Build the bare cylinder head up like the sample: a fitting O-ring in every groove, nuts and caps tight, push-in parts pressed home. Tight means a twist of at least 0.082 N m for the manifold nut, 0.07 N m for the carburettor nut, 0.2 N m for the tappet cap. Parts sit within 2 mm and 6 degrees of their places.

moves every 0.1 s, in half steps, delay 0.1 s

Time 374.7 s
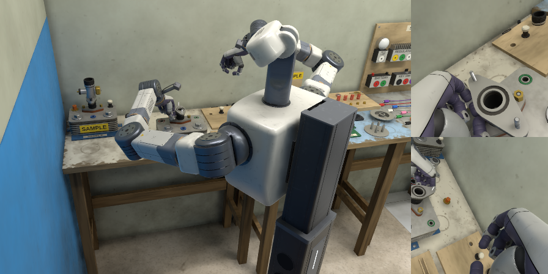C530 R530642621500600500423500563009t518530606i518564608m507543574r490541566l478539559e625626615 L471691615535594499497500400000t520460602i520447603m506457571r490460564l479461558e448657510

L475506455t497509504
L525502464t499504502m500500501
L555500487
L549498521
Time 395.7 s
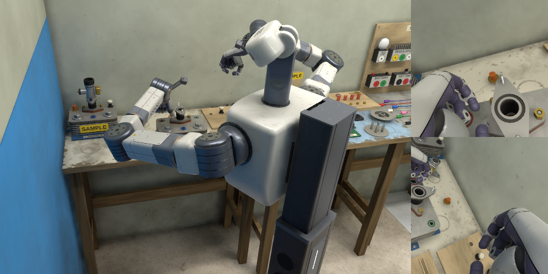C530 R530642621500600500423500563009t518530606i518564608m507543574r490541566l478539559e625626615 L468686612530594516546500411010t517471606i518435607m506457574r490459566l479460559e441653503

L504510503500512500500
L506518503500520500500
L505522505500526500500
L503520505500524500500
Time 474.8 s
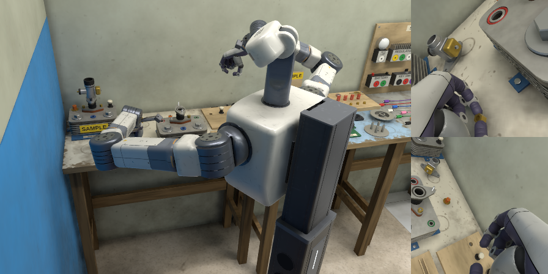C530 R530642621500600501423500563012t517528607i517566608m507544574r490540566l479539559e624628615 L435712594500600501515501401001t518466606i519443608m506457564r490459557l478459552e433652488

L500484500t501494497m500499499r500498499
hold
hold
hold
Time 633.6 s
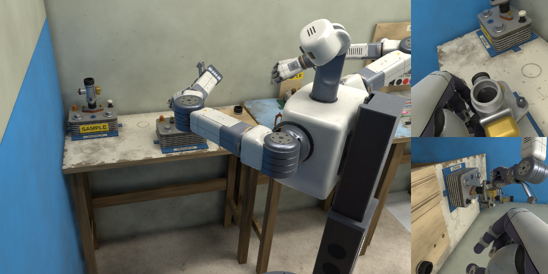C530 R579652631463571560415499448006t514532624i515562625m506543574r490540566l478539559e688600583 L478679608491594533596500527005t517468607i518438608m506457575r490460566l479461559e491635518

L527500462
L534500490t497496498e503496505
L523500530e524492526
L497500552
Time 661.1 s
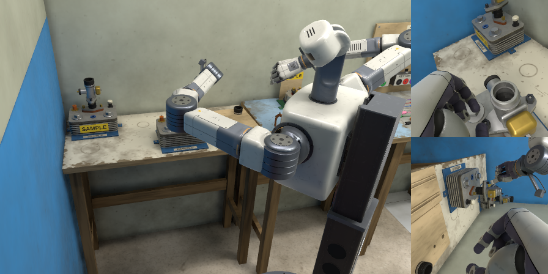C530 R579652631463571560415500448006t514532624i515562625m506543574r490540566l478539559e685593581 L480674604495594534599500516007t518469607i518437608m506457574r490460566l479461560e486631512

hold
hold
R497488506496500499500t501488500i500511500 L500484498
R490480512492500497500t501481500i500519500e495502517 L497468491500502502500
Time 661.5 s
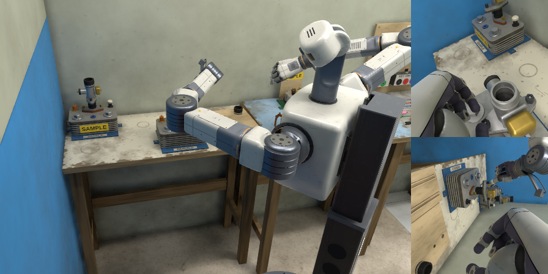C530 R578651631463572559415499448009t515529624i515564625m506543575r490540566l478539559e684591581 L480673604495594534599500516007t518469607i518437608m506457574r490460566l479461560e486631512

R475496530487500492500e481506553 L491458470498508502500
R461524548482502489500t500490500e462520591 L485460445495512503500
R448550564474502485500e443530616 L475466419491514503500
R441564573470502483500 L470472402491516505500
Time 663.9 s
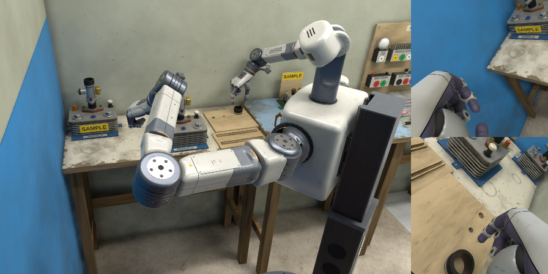C530 R546694673500600500412500452035t515512624i515581625m506543575r490540566l478539559e619616635 L455648512498599512593506463007t518469607i518437608m506457574r490460566l479461560e478624419

L468476389492518501500
L467476387492520501500
L468478389492520501500
L468478389492518501500
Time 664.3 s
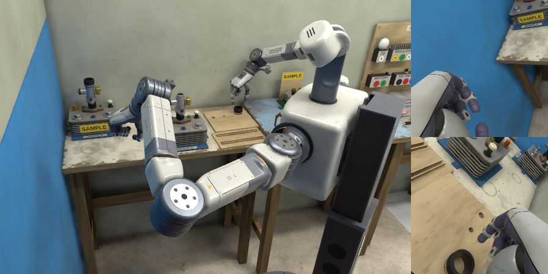C530 R546695673500600500412500452035t515512624i515581625m506543575r490540566l478539559e619616635 L448643489499600507587504451007t518469607i518437608m506457574r490460566l479461560e490628401

L470480391492518499500
R500500500 L473486400492518499500
L476496415494516501500
L482508440496510501500
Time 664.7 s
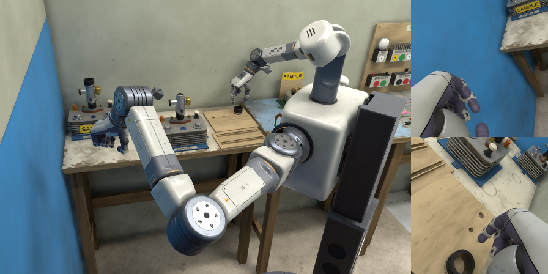C530 R546695672500600500412500452035t515512624i515581625m506543575r490540566l478539559e619616635 L442640467500600502580501440007t518469607i518437608m506457574r490460566l479461560e500630391

L490518464496506499500
L494518485496504499500
hold
hold
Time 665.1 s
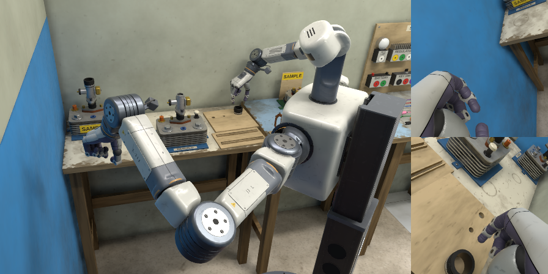C530 R546695673500600500412500452035t515512624i515581625m506543575r490540566l478539559e619616635 L440642460500600500577500437007t518469607i518437608m506457574r490460566l479461560e505631388

hold
R500516500
R502530502
R502530500 L500500500
R500514500e496500499
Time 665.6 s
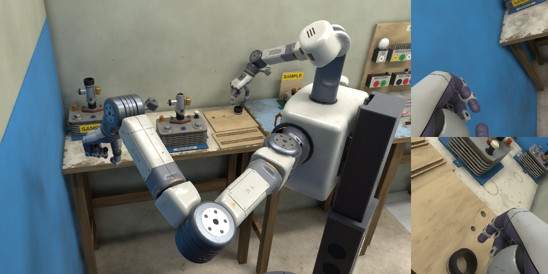C530 R546697673500600500412500452035t515512624i515581625m506543575r490540566l478539559e618617635 L440642460500600500578500437007t518469607i518437608m506457574r490460566l479461560e505631388

R500504498
hold
hold
hold
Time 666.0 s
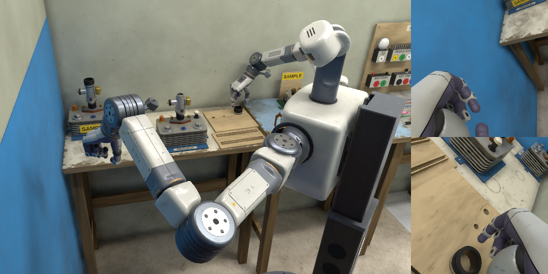C530 R546699672500600500412500452035t515512624i515581625m506543575r490540566l478539559e617618635 L440642460500600500578500437007t518469607i518437608m506457574r490460566l479461560e505631388

R500502502504506501500
R500502500506514501500
R500504498508522501500e537498498
R500506498512526502500
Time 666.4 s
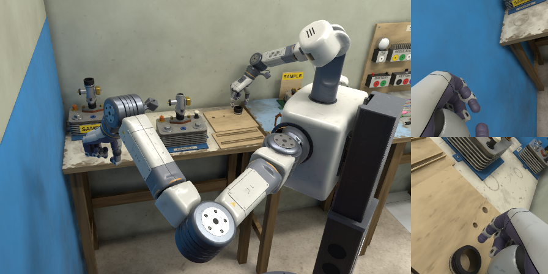C530 R546700673500600503409501458035t515512624i515581625m506543575r490540566l478539559e621617635 L440642460500600500578500437007t518469607i518437608m506457574r490460566l479461560e505631388

R500508500513530504500
R498506500515534505500
R500506498513532504500
R499506496511528506500e525492494
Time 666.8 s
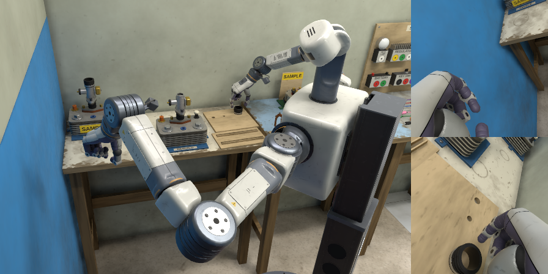C530 R546701673499599512402502479035t515512624i515581625m506543575r490540566l478539559e628613634 L440642461500600500578500437007t518469607i518437608m506457574r490460566l479461560e505631388

R500512498507518505500
R500516500506510503500
R500516502
R500514500
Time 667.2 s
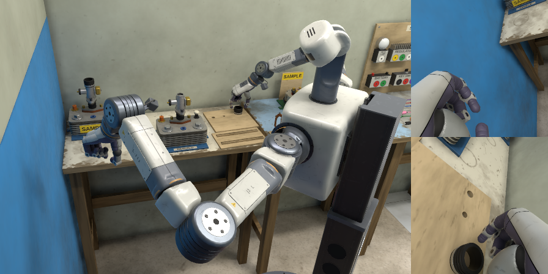C530 R546703673498599517401500490035t515512624i515581625m506543575r490540566l478539559e630614633 L440642460500600500578500437007t518469607i518437608m506457574r490460566l479461560e505631388

R500508500500502500500
hold
hold
Rt500506500i500495500
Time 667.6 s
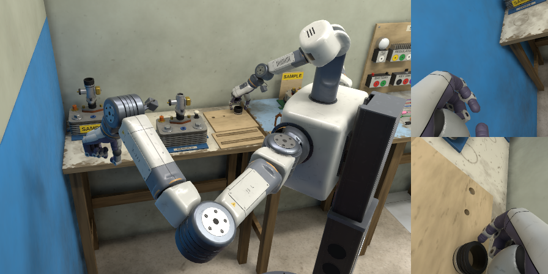C530 R546705673498598518400500491035t515512624i515581625m506543575r490540566l478539559e630614634 L440642460500600500578500437007t518469607i518437608m506457574r490460566l479461560e505631388

hold
Ri500495500
Rt500504500i500495500
Rt500503500i500495500
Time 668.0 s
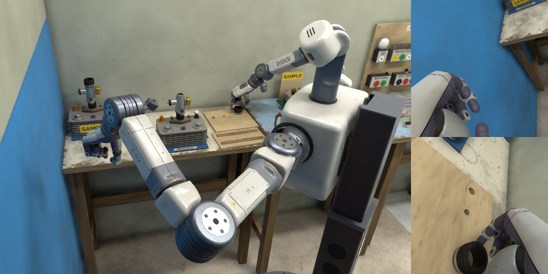C530 R546705673498598518400500491026t515518624i515575625m506543575r490540566l478539559e630614634 L440642460500600500578500437007t518469607i518437608m506457574r490460566l479461560e505631388

Rt500503500i500495500
Rt500504500i500499500
Rt500503499i500496499m500500499
Rt500508498i501491498m500500497r500501498l501500498
Rt501513498i502485497r500500497
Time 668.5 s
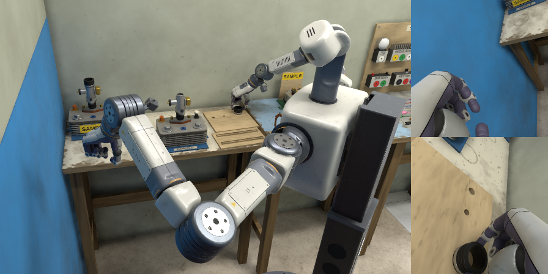C530 R546705673498598518400500491023t515520624i515573625m506543574r490540566l478539559e630614634 L440642460500600500578500437007t518469607i518437608m506457574r490460566l479461560e505631388

Rt501513498m500500497l501501497
Rt501514497m500500497r500500497
Rt501514497i501487497m500500497r500500497l501500498
Rm500500497r500500497l500500498
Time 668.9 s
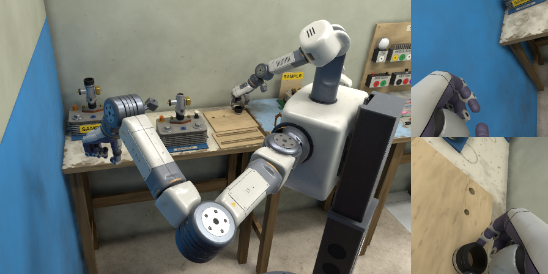C530 R546705673498598518400500491020t515522624i516570625m506543570r490540563l479540556e630614634 L440642460500600500578500437007t518469607i518437608m506457574r490460566l479461560e505631388

Rm500500497r500500497l500500498
hold
R500498500m500500497r500501497l500501498
R500492500
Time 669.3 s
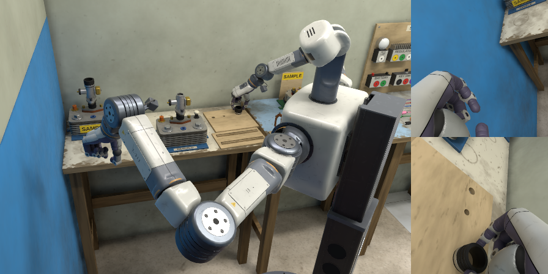C530 R546705673498598518400500491018t516523624i516569625m506543567r491540559l479540554e630614634 L440642460500600500578500437007t518469607i518437608m506457574r490460566l479461560e505631388

R500484500t500512498i501487497m500501497l500501498
R500478500r499501499
R500476500
R500476500
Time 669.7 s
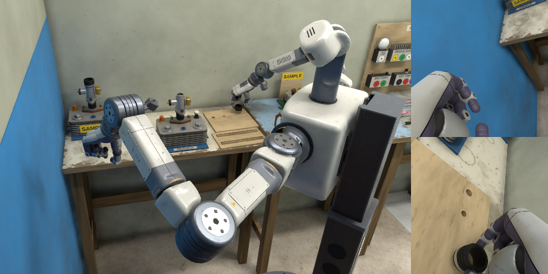C530 R546702673498598518400500491017t515524624i515568625m506544563r490541557l479541552e630613633 L440642460500600500578500437007t518469607i518437608m506457574r490460566l479461560e505631388

R500480502t501513497m500501499r500501499l500501499
hold
hold
hold
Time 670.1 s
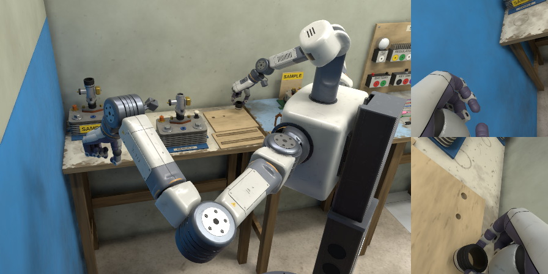C530 R546699673498598518400500491017t515524624i515568625m506545562r490542556l478542551e631611633 L440642460500600500578500437007t518469607i518437608m506457574r490460566l479461560e505631388

R500486498
R498470498
R495450491
R493438483
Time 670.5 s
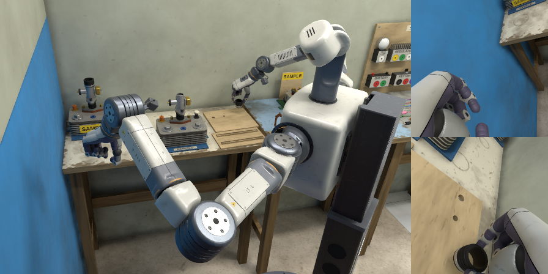C530 R546695673498598517400500491017t515524624i515568625m506545562r490542556l478542551e632610632 L440642461500600500578500437007t518469607i518437608m506457574r490460566l479461560e505631388

R489424470500498500500
R484412461500496500500
R483404457
R481402454500496500500
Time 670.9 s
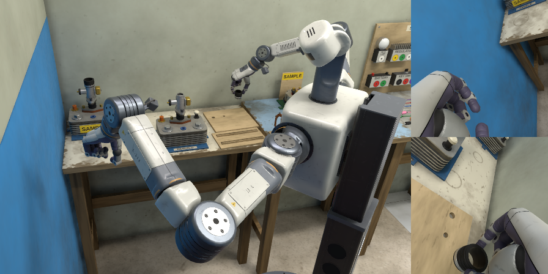C530 R543679666498598518401499489017t515524624i515568625m506545562r490542556l478542551e634602629 L440642461500600500578500437007t518469607i518437608m506457574r490460566l479461560e505631388

R481406456
R481410458500496500500
R484422461
R488438465
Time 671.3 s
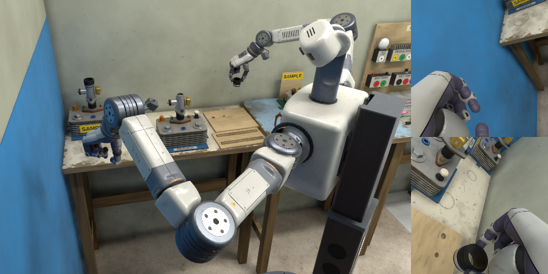C530 R539660658497598518401499487017t515524624i515568625m506545562r490542556l478542551e636592624 L440642460500600500578500437007t518469607i518437608m506457574r490460566l479461560e505631388

R490460474
R493482483498498500500e493484491
R495496491e495490495
Re496496499
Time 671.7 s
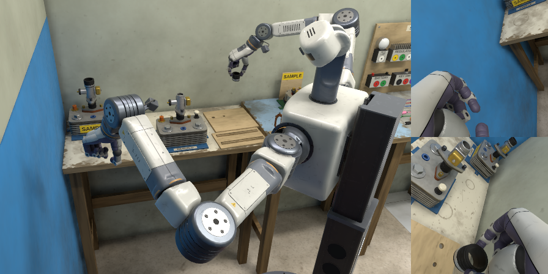C530 R538653653497598518401500486017t515524624i515568625m506545562r490542556l478542551e636587620 L440642460500600500578500437007t518469607i518437608m506457574r490460566l479461560e505631388

hold
hold
hold
L510492502
L520486501
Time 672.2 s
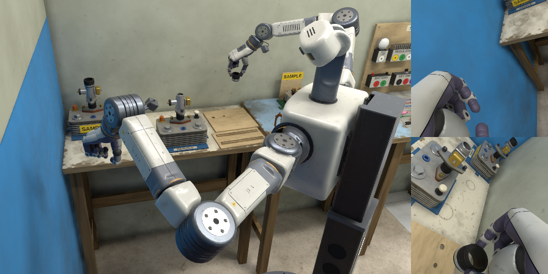C530 R538653653497598517401499486017t515524624i515568625m506545562r490542556l478542551e636586620 L440642460500600500578500437007t518469607i518437608m506457574r490460566l479461560e505631388

L530494503
L534508502
L524512502
hold
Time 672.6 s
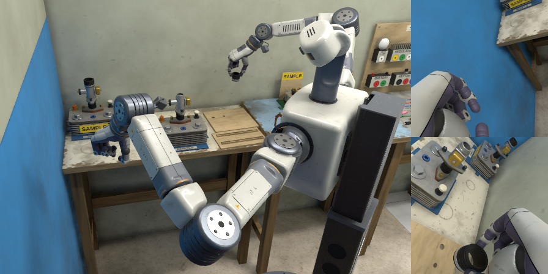C530 R538653653497598517401499486017t515524624i515568625m506545562r490542556l478542551e636586620 L446642461500600500578500437007t518469607i518437608m506457574r490460566l479461560e507632387

hold
hold
hold
B503503504
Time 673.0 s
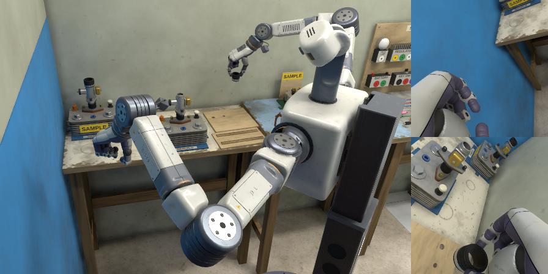C530 R537653653497598517401499486017t515524624i515568625m506545562r490542556l478542551e636586620 L447642461500600500578500437007t518469607i518437608m506457574r490460566l479461560e508632386

B511512515
B521525529
B529534540
B534536543
